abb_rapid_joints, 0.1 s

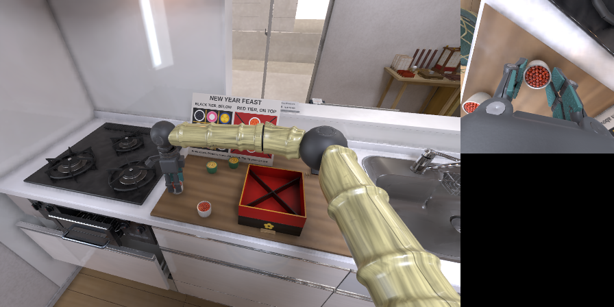R joints 90 -1 84 82 91 84 -16, 678 298 56, 0 0 -100, 99 16 0, 48. Torso joints 641. Base. Camera 136 11 652, 78 10 -61, 13 -99 0
MoveAbsJ [90.3,-1.5,83.9,82.3,91.1,84.1,-15.8], vmax, fine, tool0;
g_MoveTo 47.8;
Set_torso [640.7];
Set_base [0.0,0.0,0.0];

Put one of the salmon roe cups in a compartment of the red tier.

MoveAbsJ [90.5,-1.5,84.0,82.3,91.3,84.2,-15.8], vmax, fine, tool0;
g_MoveTo 47.2;
